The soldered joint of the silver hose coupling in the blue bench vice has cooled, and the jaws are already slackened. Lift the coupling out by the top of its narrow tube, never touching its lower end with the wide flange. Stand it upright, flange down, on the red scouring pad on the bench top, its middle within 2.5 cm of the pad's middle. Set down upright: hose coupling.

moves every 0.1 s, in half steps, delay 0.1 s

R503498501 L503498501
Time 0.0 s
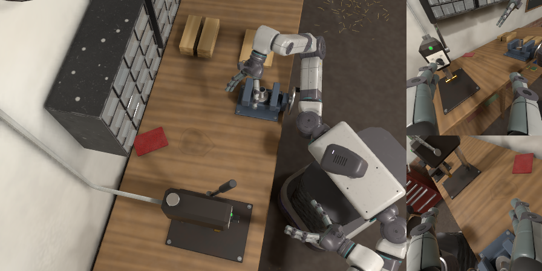C566 R515815428462567436438533571126t500425646i512574647m488574647e596842500 L561818312428523566569529566126t500575645i512426647m488426647e625884231

R502498499 L504496500
L504490500
Re502490504 L504484500e506492504
Re508484507 L505480502e512486507
R504498500e512480510 L508474503e516482510
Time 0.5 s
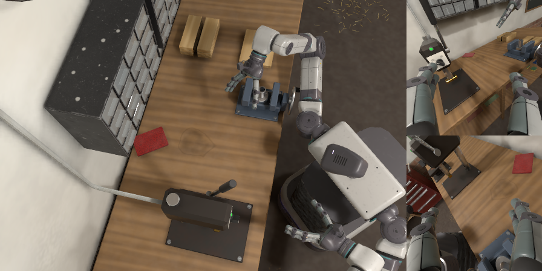C566 R514815428463567436438533571126t500425646i512574647m488574647e597842500 L561816312428523566570529566126t500575645i512426647m488426647e624882231

Re512478510 L505474502498500501500e516482510
Re512474512 L502472499e517478512
R500500500e514470511 L502468499e520472513
Re517466512 L502462499e522468514
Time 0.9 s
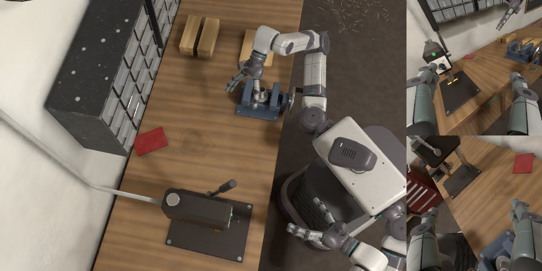C566 R515815428462567436438533571126t500425646i512574647m488574647e600838503 L562811313428523565569530565126t500575645i512426647m488426647e628877233

Re520462513 L503458501e522464514
Re521458514 L504456500e523462515
Re520458513 L504458498e523464515
Re520456513 L502454499e523460515
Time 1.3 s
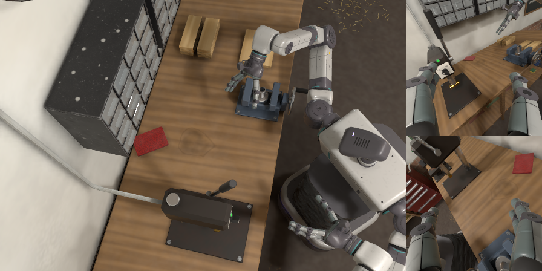C566 R515815428463567436438533571126t500425646i512574647m488574647e605831505 L562802313428523566569530565126t500575645i512426647m488426647e632869236

Re520454513 L500454500e521458516
Re520452513 L502454499e521456516
Re520450513 L502454499e521456514
Re517450512 L502454499e520456513
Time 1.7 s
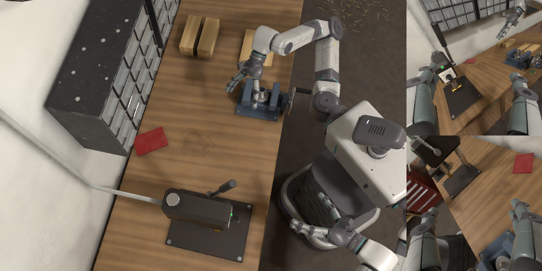C566 R514815428463567436438533571126t500425646i512574647m488574647e610822508 L562793313428523566569530565126t500575645i512426647m488426647e636859239

Re514452511 L501456497e518458513
Re514452511 L501458497e518460513
Re512454510 L502460499e516462514
R504496500e511456508 L502462499e514464511
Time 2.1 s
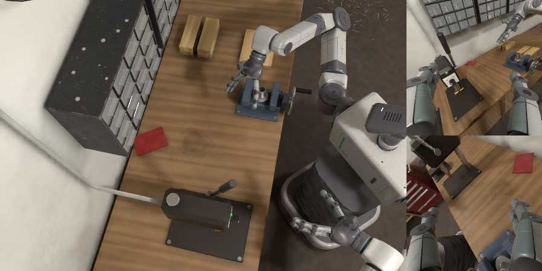C566 R514815428463567436438533571126t500425646i512574647m488574647e614812510 L561784313428523566569530565126t500575645i512426647m488426647e640850242

Re508460507 L502464499e512466510
Re505466506 L501470497e511472508
Re505470506 L501472497e508474507
Re504476504 L502478499502500499500e507480505
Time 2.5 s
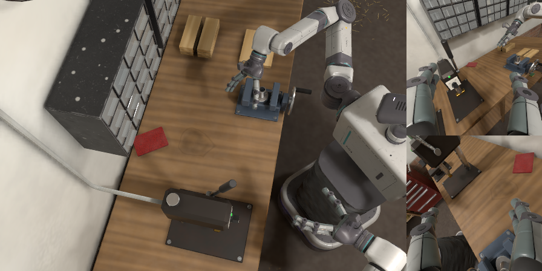C566 R515815428463567436438533571126t500425646i512574647m488574647e616804512 L561777312428523566569530565126t500575645i512426647m488426647e643842244

R503494501 L502482499e504484504
L502484499e502488504
Le501494502
hold
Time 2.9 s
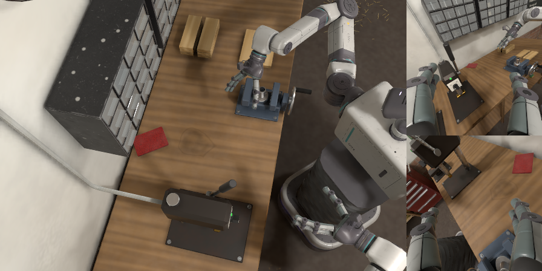C566 R514815428463567436438533571126t500425646i512574647m488574647e617800513 L561773312428523566570529566126t500575645i512426647m488426647e644839245

hold
hold
R500498518502490508500t500501500i500499500m500499500
R497504535504480518500t500506500i500494500m500494500
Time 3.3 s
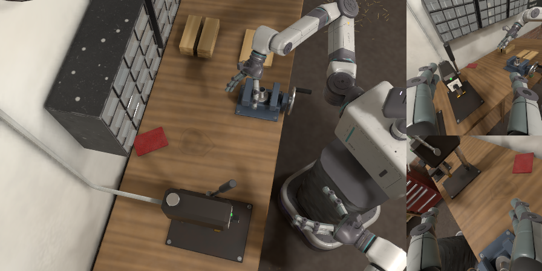C566 R514815428463567436438533571126t500425646i512574647m488574647e617799513 L561773312428523566570529566126t500575645i512426647m488426647e644838245

R494510543506474521500t500512500i500488500m500488500
R494514546508474521500t500511500i500489500m500489500
R494520546508472521500t500510499i500489499m500489499
R495524545506472521500t500507500i500489500m500489500
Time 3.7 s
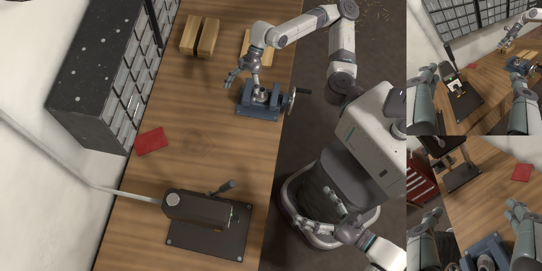C566 R513818436465565433423521561110t500435646i512563647m488563647e619805513 L561773312428523566570529566126t500575645i512426647m488426647e644838245

R497532544506472521500t500506500i500489500m500489500
R501542542508474521500t500505500i500488500m500488500
R504542531506480517500t500506500i500490500m500490500
R505532520504486513500t500507500i500496500m500496500
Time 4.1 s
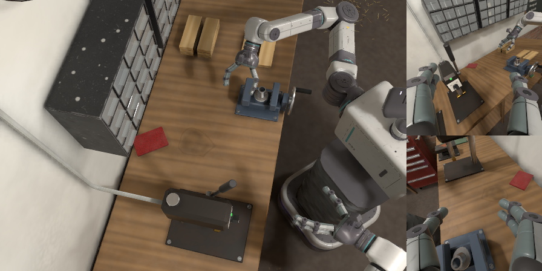C566 R512825445469564429411506545090t500443646i512551647m488551647e621810513 L561773312428523566570529566126t500575645i512426647m488426647e644838245

R504516509504492507500t500508500i500497500m500497500
R504502503t500501500i500499500m500499500
Rt500504500i500493499m500493499
Rt500500499i500499500m500499500
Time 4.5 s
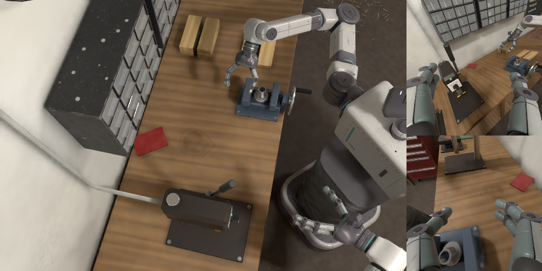C566 R513830448470563429408499538077t500450646i512545647m488545647e622812512 L561773312428523566570529566126t500575645i512426647m488426647e644838245

Rt500502500i500499500m500499500
Rt500503500i500502500m500502500
R504494500
R506492499t500503500
Ri500501500m500501500
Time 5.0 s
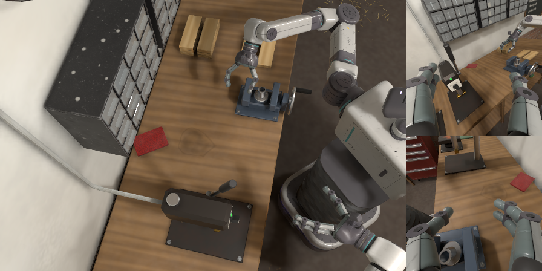C566 R513830448470563429408500538073t500453646i512543646m488543646e622812512 L561773312428523566570529566126t500575645i512426647m488426647e644838245

hold
hold
hold
L504494500
R504498498e496500502 L504490500e506490499
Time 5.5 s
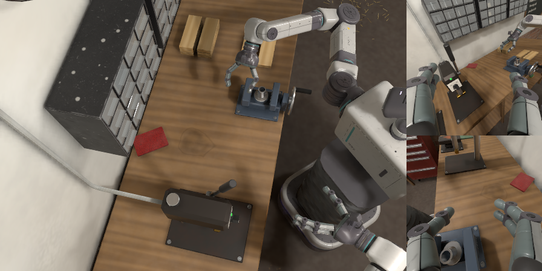C566 R513830448470563429408500539072t500454646i512544646m488544646e622812512 L561773312428523566570529566126t500575645i512426647m488426647e644838245

Re497494504 L504484500e511482499
R504498500e500484504 L504480500e512478501
Re500480504 L504478500e510478502
Re500476504 L504474500e510474502
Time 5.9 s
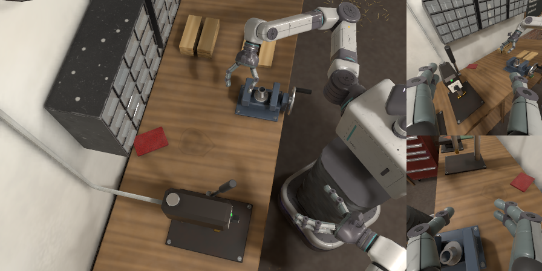C566 R513830448470563429408500538072t500454646i512544646m488544646e623811513 L561770312428523566570529566126t500575645i512426647m488426647e646835245

R502498499e499472507 L504472498e511470504
Re499468507 L504468498e511466504
Re501466506 L504464500e512462505
Re499464507 L504462500e512460505
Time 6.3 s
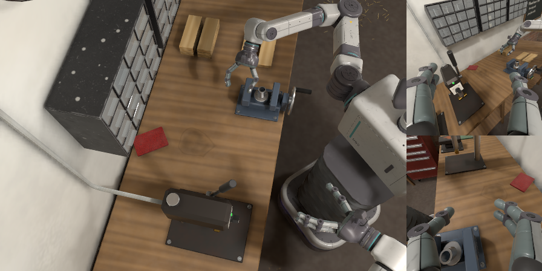C566 R513830448470563429408500538072t500454646i512544646m488544646e623805514 L561764312428523566570529566126t500575645i512426647m488426647e648828245

Re499460507 L504458498e512456505
Re499458507 L502460499e512456505
Re497456508 L502456499e510454506
Re497454508 L504454498e510452506
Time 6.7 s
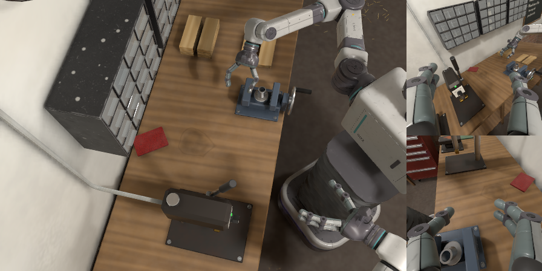C566 R513830448470563429408500538072t500454646i512544646m488544646e624798516 L561755313428523566570529566126t500575645i512426647m488426647e650819246

Re496456506 L504454498e509452505
Re496458506 L502452499e508452503
Re495458507 L502452499e506452504
Re494456505 L504450498e506452504
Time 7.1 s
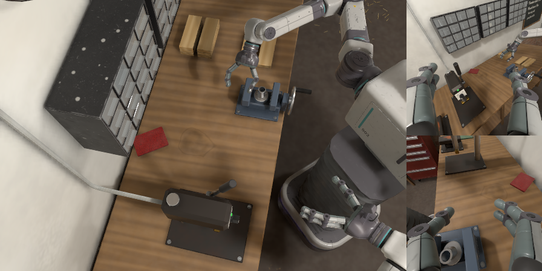C566 R513830448470563429408500538072t500454646i512544646m488544646e623789517 L561746312428523566570529566126t500575645i512426647m488426647e652809247

Re494458505 L504454500e506454504
Re494458505 L504454498e506452504
Re493458504 L504456498e508454503
Re491458504 L504456498e508454503
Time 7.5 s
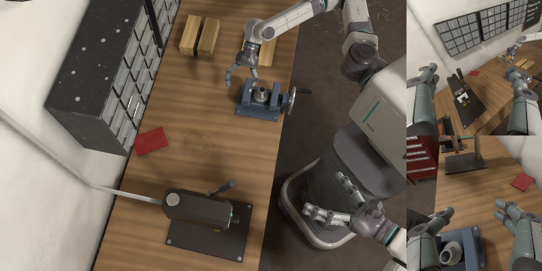C566 R513830448470563429408500538072t500454646i512544646m488544646e622780518 L561736312428523566570529566126t500575645i512426647m488426647e653798248

Re490458503 L504458498e508456503
Re490458503 L504462498e508458503
Re490460503 L504462498e508460503
Re490466503 L504466500e505464502
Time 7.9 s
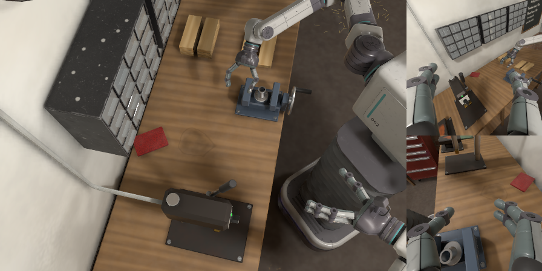C566 R513830448470563429408500538072t500454646i512544646m488544646e620771519 L561728312428523566570529566126t500575645i512426647m488426647e654789248

R504496498e492472502 L504470500e504470500
Re494478501 L504474498e502474499
Re496482500 L504474498e502476499
L504480498e502480499
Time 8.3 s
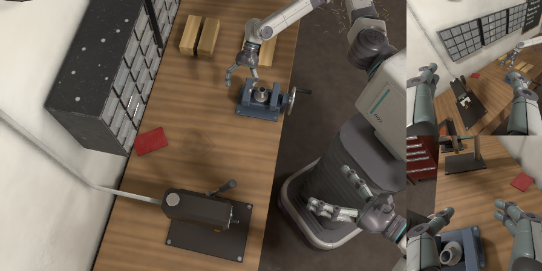C566 R513830448470563429408500539072t500454646i512544646m488544646e618765519 L561722312428523566570529566126t500575645i512426647m488426647e655782248

L504482500e502484499
L504488500e500490500
L504490500e500496500
Le499496498
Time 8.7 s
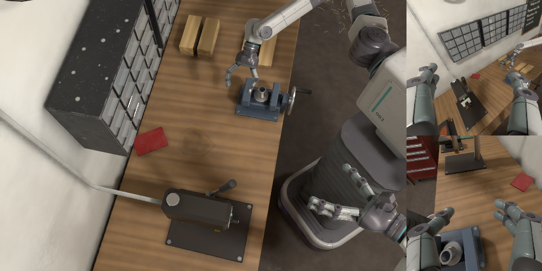C566 R513830448470563429408500539072t500454646i512544646m488544646e617762519 L560720312428523566570529566126t500575645i512426647m488426647e656779248

R503494501
hold
hold
hold
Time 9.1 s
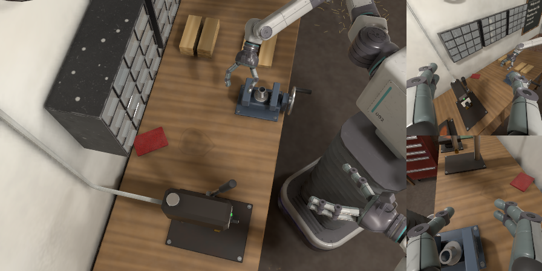C566 R513830448470563429408500539072t500454646i512544646m488544646e618763519 L560719312428523566570529566126t500575645i512426647m488426647e656779248

R519502506
R535508516500502500500
R554514527500506500500
R567520536498510501500e572480496
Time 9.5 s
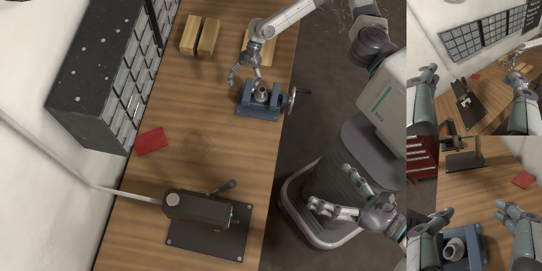C566 R517831450469563429408500540072t500454646i512544646m488544646e621762519 L560719312428523566570529566126t500575645i512426647m488426647e656778248

R578526540498514501500e572452496
R580530541498520501500e562430494 Le500500500
R576530536500526500500e553430489
R571526530500530500500e551434486
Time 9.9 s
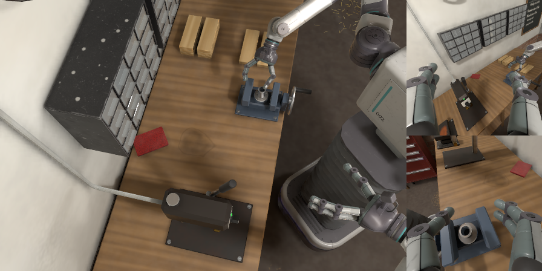C566 R533838458460563433414500551072t500454646i512544646m488544646e635754517 L561719312428523566570529566126t500575645i512426647m488426647e656778248

R558520523498532501500e538444486
R548520516498534501500e525452488
R537516511498532501500e507460492
R529512505498528501500e500466496 L502498499
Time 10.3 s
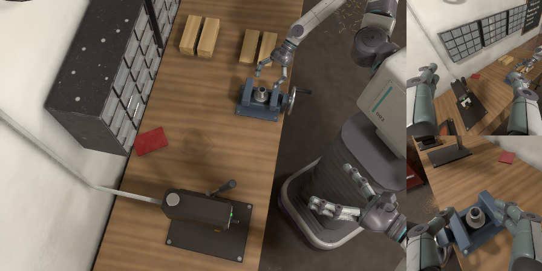C566 R544843463445562444428500570072t500454646i512544646m488544646e643742514 L561719312428523566570529566126t500575645i512426647m488426647e656778248

R518506505500518500500
hold
hold
hold
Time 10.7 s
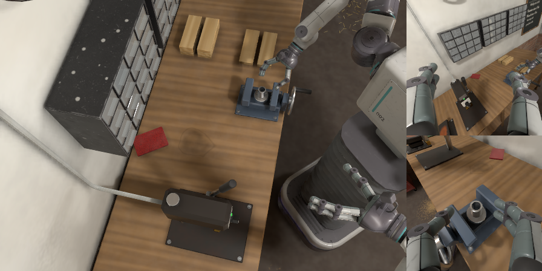C566 R547844463439561450436500577072t500454646i512544646m488544646e644737513 L561719312428523566570529566126t500575645i512426647m488426647e656778248

hold
hold
hold
R500498500
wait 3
R494508492500510500500t500505500i500494500m500494500
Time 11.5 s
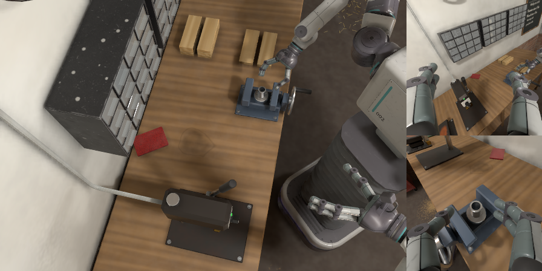C566 R547845464439562450436500577072t500454646i512544646m488544646e643737514 L561719312428523566570529566126t500575645i512426647m488426647e656778248

R486522485500518500500t500511500i500490500m500490500
R481536480499522498500t500506500i500495500m500495500
R478542482500524500500t500501500i500499500m500499500
R481542485500520500500t500503500i500496500m500496500
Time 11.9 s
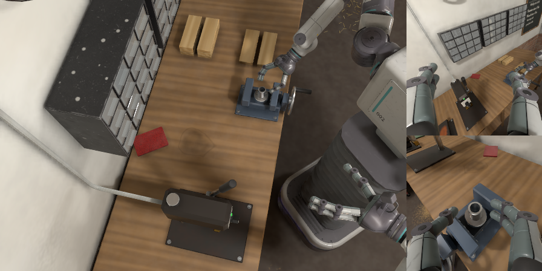C566 R543850461434562457446501584058t500462646i512537647m488537647e636739516 L561719312428523566570529566126t500575645i512426647m488426647e656778248

R488536490500512500500t500509498i500493499m500493499e455530509
R495528494500506500500t500520496i500485498m500485498e459516507
R500520496500504500500t500501500i500499500m500499500e472516503
R501508497i500502501m500502501
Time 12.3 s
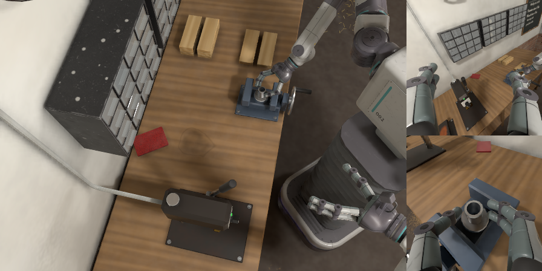C566 R540858459430561463453501588038t500473644i512529645m488529645e627746519 L560719312428523566570529566126t500575645i512426647m488426647e656778248

hold
hold
hold
R502498499t500503500i500497500m500497500
Rt500505500i500495500m500495500
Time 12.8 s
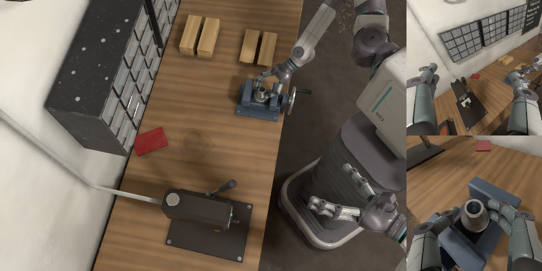C566 R540859459430562463454501589050t500465645i512533647m488533647e625747519 L561719312428523566570529566126t500575645i512426647m488426647e656778248

Ri500495500m500495500
Rt500505500i500495500m500495500
Rt500505500i500495500m500495500
Rt500505500i500495500m500495500
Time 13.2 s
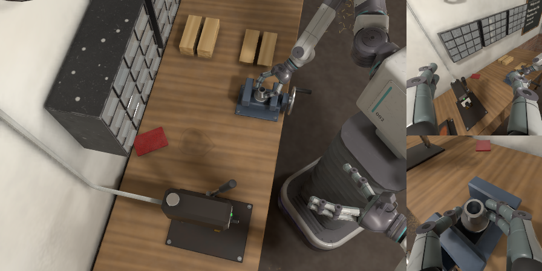C566 R540859459430562463454501589040t500471645i512528647m488528647e625747519 L561719312428523566570529566126t500575645i512426647m488426647e656778248

Rt500505500i500495500m500495500
Rt500505500i500495500m500495500
Rt500505500i500495500m500495500
Rt500499500i500495500m500499500
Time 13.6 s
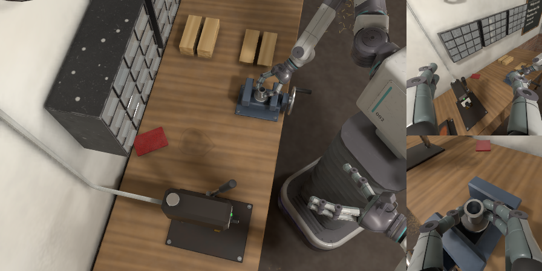C566 R540859459430562463454501589029t500476646i512522647m488523647e625747519 L561719312428523566570529566126t500575645i512426647m488426647e656779248

Rt500505499i500496499m500496499
Rt500515494i500489496m500488496
Rt500526489i500483493m500481493
Rt500528487i500481492m500479492
R503494501t500527488i500481492m500479492
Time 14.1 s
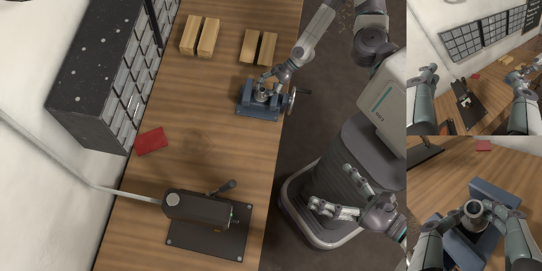C566 R540859459430562463454501589026t500477645i512520646m488522646e625747519 L561719312428523566570529566126t500575645i512426647m488426647e656779248

R503480501500498500500
R502462499500494500500t500526489i500481493
R502442499500484500500
R498432501501474502500
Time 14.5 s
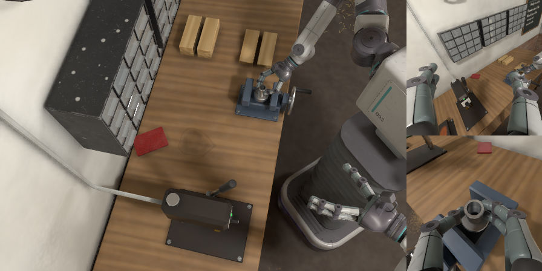C566 R540854459432562461451501587025t500478645i512520646m488522646e626743519 L560719312428523566570529566126t500575645i512426647m488426647e656778248

R490434498501466502500
R479444495500464500500
R457456490500468500500
R431464483500472500500
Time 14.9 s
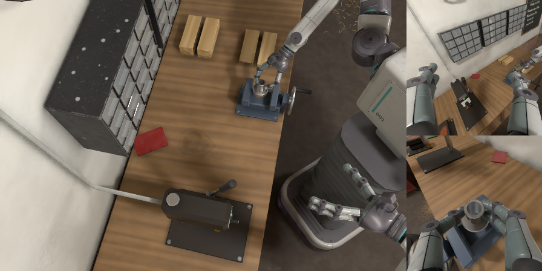C566 R537842458443562446432500573025t500478645i512520646m488522646e631736517 L561719312428523566570529566126t500575645i512426647m488426647e656778248

R409476474498480501500
R400488469
R394494466
R395500465
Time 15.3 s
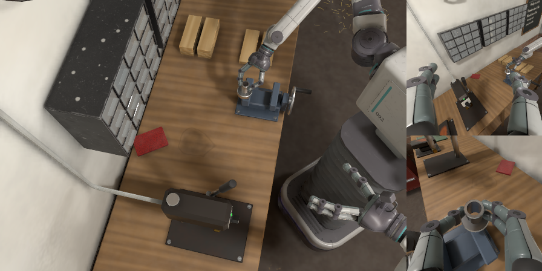C566 R518839454450562439424501565025t500478645i512520646m488522646e616738519 L560719312428523566570529566126t500575645i512426647m488426647e656778248

R397502464501502502500
R399504463501504502500
R403508466
R402512464
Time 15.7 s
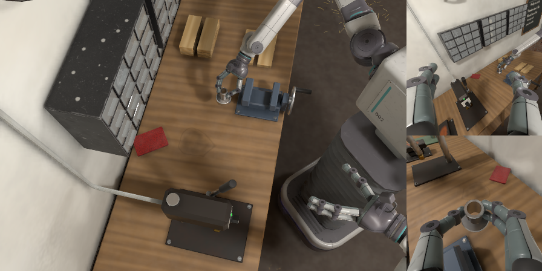C566 R495840447449562440424501565025t500478645i512520646m488522646e592740516 L560719312428523566570529566126t500575645i512426647m488426647e656779248

R402514464500502500500
R401516462500504500500
R404518463
R407518461501504502500
